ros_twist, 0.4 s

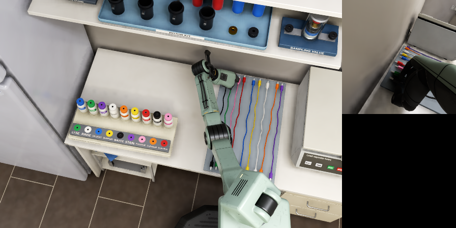R 813 16 765, 29 -5 -96, -17 -99 0, 12, tips 22 34 128, 24 78 130, 8 52 89, -13 49 80. Base. Camera -177 210 2530, 41 4 -91, 6 -100 -2

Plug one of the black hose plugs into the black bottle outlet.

twist: {linear: {x: 0.007, y: 0.036, z: -0.016}, angular: {x: 0.00, y: 0.00, z: 0.00}}
gripper: {position: 0.013}
thumb: {thumb_x: 0.000, thumb_y: 0.000, thumb_z: 0.000}
index: {index_x: -0.002, index_y: 0.002, index_z: 0.000}
middle: {middle_x: 0.000, middle_y: 0.000, middle_z: 0.000}
ring: {ring_x: 0.000, ring_y: 0.000, ring_z: 0.000}
cmd_vel: {linear: {x: 0.000, y: 0.000}, angular: {z: 0.000}}
